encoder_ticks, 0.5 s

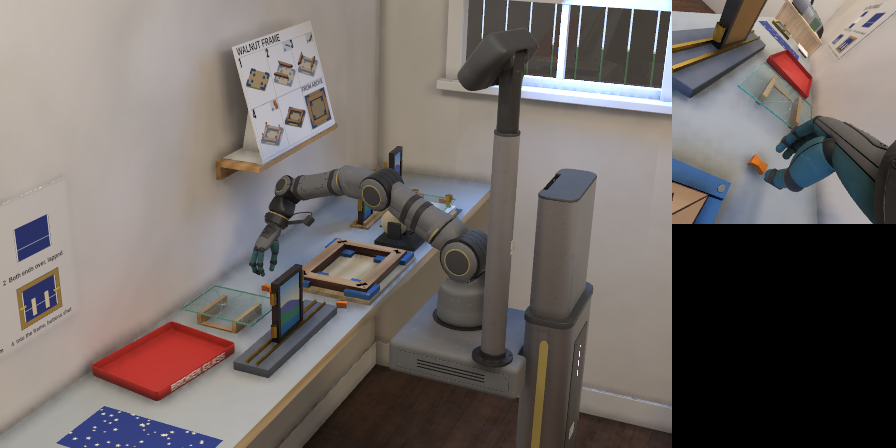R joints 8 57 -9 53 46 75 -103, 603 -4 58, 0 0 -100, 24 97 0, 25, tips 12 21 105, 17 58 105, 3 59 105. Torso joints 484. Base. Camera -590 2002 1102, 41 -83 -37, -90 -44 0
2136,2699,1950,2649,2576,2902,878,25,12,21,105,17,58,105,3,59,105,484,0,0,2048

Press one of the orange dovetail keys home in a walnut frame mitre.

2134,2721,1961,2663,2575,2883,842,26,12,20,105,17,58,105,3,59,105,484,0,0,2048
